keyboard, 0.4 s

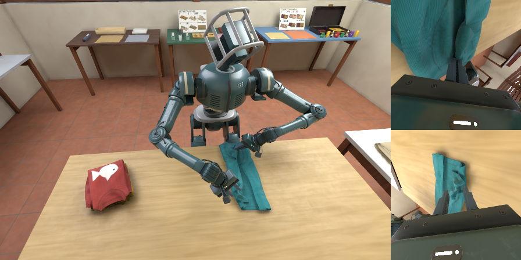R 178 751 387, 57 82 8, -73 55 -40, 33. L 251 808 682, -61 75 24, -75 -65 13, 3. Base. Camera 842, 0 70 72, 100 -1 0

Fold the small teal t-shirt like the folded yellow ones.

R> f17 i9 e9 l8 L> x2
